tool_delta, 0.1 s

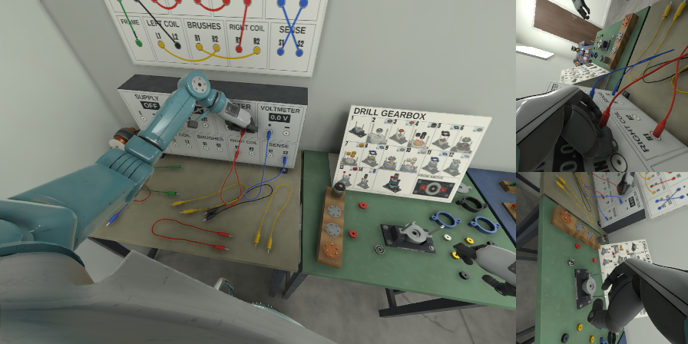R 468 455 105, 35 92 19, -47 -1 88, 11, tips 18 28 106, 17 66 108, 6 43 74. L -49 434 548, 13 88 45, -96 0 28, 13, tips 19 -27 105, 17 -66 108, 7 -43 75. Base. Head 21 51. Camera 619, 0 77 64, 100 0 0

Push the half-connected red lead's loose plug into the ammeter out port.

R499502501500500500501t500500500i500500499m500500500 L494501499500501500504t492504500i500499499m500497505 B500500500
